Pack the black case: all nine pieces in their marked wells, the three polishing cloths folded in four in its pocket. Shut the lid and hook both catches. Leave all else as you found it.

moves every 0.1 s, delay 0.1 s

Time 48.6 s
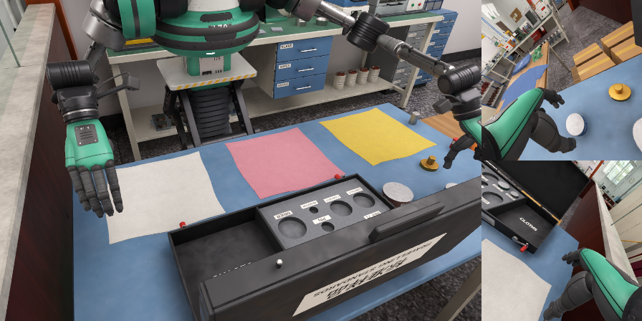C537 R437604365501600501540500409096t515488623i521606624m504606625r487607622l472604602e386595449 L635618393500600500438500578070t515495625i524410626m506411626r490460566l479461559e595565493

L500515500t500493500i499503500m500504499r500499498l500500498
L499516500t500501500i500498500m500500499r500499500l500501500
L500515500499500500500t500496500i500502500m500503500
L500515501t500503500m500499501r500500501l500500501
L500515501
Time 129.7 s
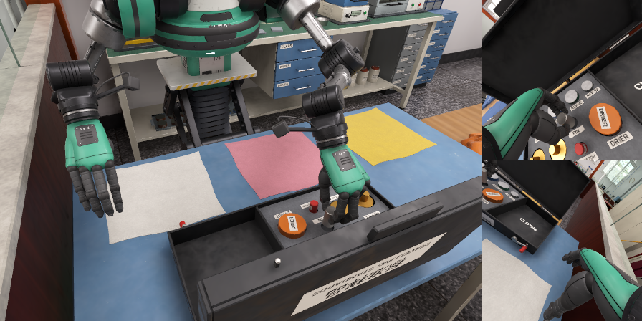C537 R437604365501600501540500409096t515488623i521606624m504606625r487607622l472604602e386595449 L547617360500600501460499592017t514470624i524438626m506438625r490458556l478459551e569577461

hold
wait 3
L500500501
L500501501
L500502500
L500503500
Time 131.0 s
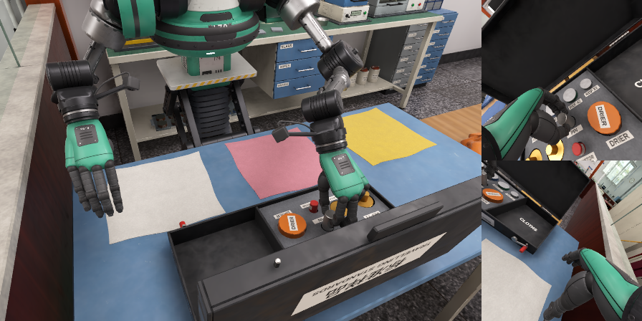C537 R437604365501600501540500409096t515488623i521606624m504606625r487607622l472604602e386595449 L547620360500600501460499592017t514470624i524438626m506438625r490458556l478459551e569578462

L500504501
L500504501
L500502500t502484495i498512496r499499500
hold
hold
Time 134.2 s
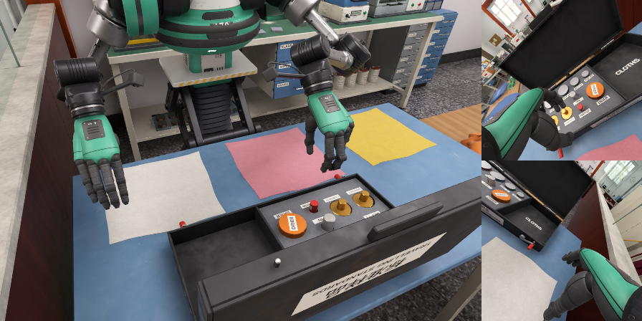C537 R438605374502600501540500409096t515488623i521606624m504606625r487607622l472604602e387595456 L543601388500600500460500592050t515486624i524421625m506421625r490460566l478460559e579577478

B460526501
B467522501
B477515500
B489507500
hold
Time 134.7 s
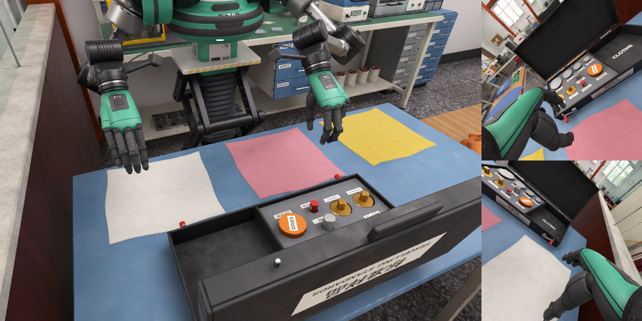C537 R442604395501600500540500409096t515488623i521606624m504606625r487607622l472604602e391595478 L547600410500600499460501592050t515486624i524421625m506421625r490460566l478460559e583577500

hold
hold
hold
hold
L500499501
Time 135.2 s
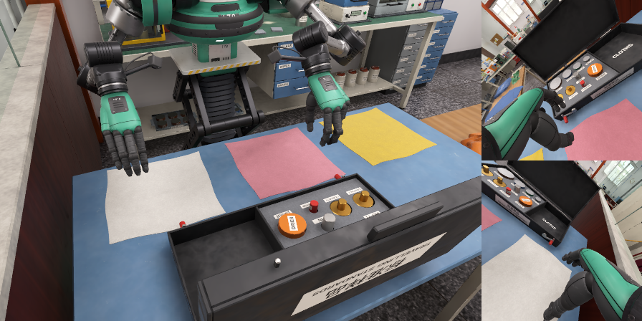C537 R442604394501600501541500409096t515488623i521606624m504606625r487607622l472604602e391595479 L547601409500600500460500592050t515486624i524421625m506421625r490460566l478460559e583577500

hold
hold
Li500498500
Lt500505501i499493502m500496501r500500503l501501501
Lt500515501i498483501m499488501r500500521l502505511
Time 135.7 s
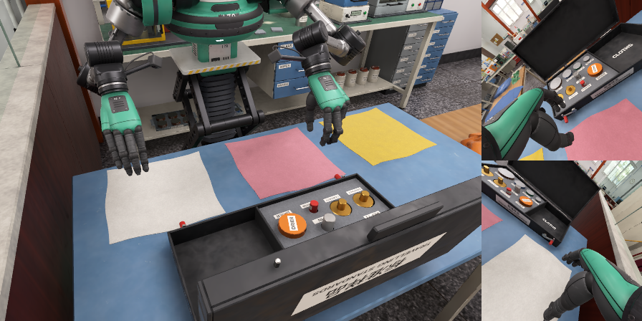C537 R442604394501600501541500409096t515488623i521606624m504606625r487607622l472604602e391595479 L547601409500600500460500592051t515486624i524420625m506421625r490460566l478461559e583577500

Lt500522499i497481500m498479501r498477548l500493536
Lt500521497i498484498m498478499r496446551l495462547
Lt500513498i499491499m499484499r498434532l491435532
Li500494499r500458509l493443508
Li500497499r501480499l497468494
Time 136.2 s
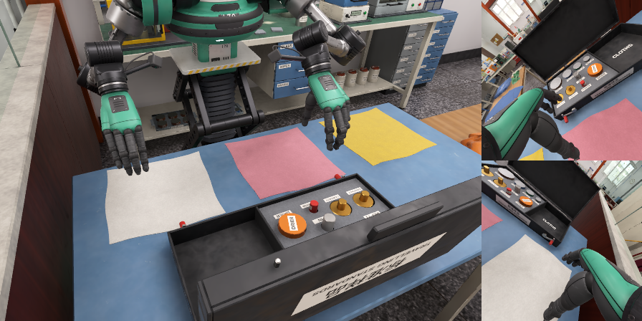C537 R442604394501600501541500409096t515488623i521606624m504606625r487607622l472604602e391595479 L547601409500600500460500592096t515512623i521396625m504395626r487405623l473416609e583577500

Lr500493499l500489495
R502500501t500501500r500497500l500498501 L500500502t500497501i500502501r500498499l500498499
R507500503t500507502i500497501m500498500 L501501504t500498501i500502501m500503500
R515501507t500501500i500499500r500499500l500499500 L503503509t500495501i500505501m500505500r500504500l500503501
R526502512t500504501i500496501m500495500r500496500l500499501 L505505515r500504500
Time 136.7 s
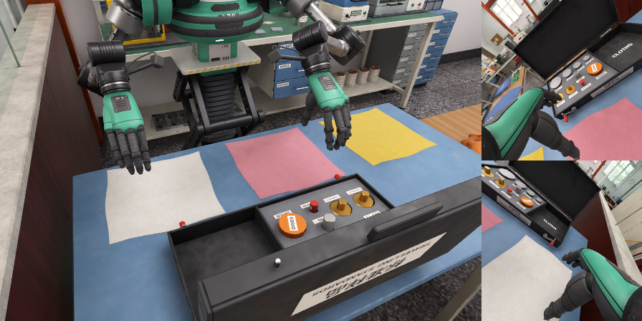C537 R444605395501600501541500409096t515491624i521604625m504605625r488604622l472602603e391595479 L547601410500600500460500592096t515510624i521397625m504395625r487396622l472400605e583577501

R535504515t500505500i500494500m500495500r500495500l500499501 L506507520t500495500i500505500m500505500r500505500l500501501
R540505518m500495500 L506509523500501500500m500505500r500504500
R542505519499499500500t500505500i500495500m500495500r500495500l500495503 L507510524500502500500t500495500i500505500m500505500r500505500l500502501
R543506520t500503500i500496500m500495500r500495500l500497502 L508510525500502500500t500496500m500505500r500504500l500502501
R544506519t500505500i500494500m500495500r500495500l500494503 L507511525500502500500t500494500i500505500m500505500r500505500l500502501
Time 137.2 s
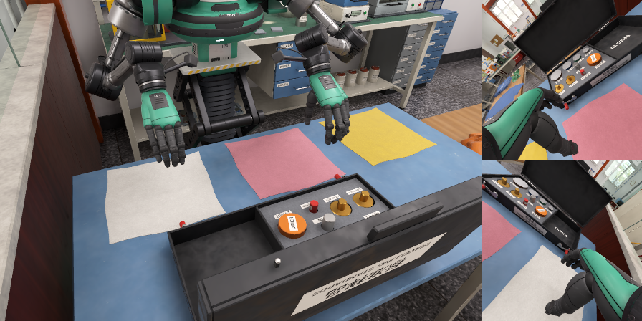C537 R465607404501600500541499409084t515498624i521596625m504597625r488597622l472599605e398599476 L551606423500600499462501592083t515502624i521405625m504404625r488404622l472404606e589578514

R544507519500499500500m500495500r500495500l501497502 L507511524500502500500i500504500m500505500r500505500l500503501
R543507519t500505500i500494500m500495500r500495500l501496502 L507512524500502500500t500494500i500505500m500505500r500505500l500504502
R542508519499499500500t500505500m500495500r500495500l500495502 L507512524500502500500i500504500m500505500r500505500
R542510519t500505500i500494500m500495500r500495500l500495502 L506513523500502500500t500494500i500502500m500501500r500505500l500505502
R542512519t500505500m500495500r500495500 L506514522500502500500t500498500i500501500m499501500r500501500
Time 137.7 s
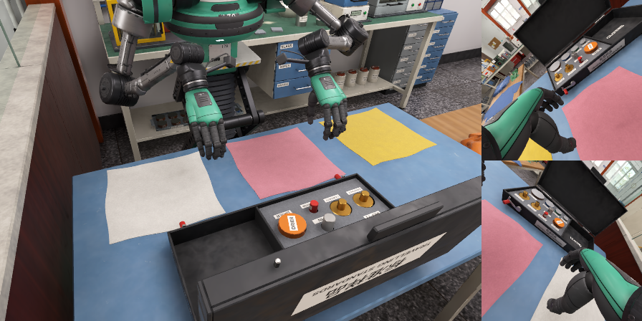C537 R488611414500600499542499409069t515505624i521588625m504590625r488589622l472591609e411603472 L554612435500600499465501594069t515494624i521411625m505411625r488411622l472409608e594577528

R540514518500499500500t500504500m500495500r500496500l500496501 L506516520m499501500r500504500l500505501
R536516516t500506500i500497500m500499500l500497500 L506517517t500495500i500504500m500503500
R527517512t500501500i500499500m500499500l500501500 L504515513t500498500i500501500m500502500r500501500l500499500e504493515
R516515507m500499500l500500499 L501511507t500498500i500501500r500501500l500499499e503495508
R506511503t500499500m500498500 L500507503t500492500i500504500m500503500e501499503
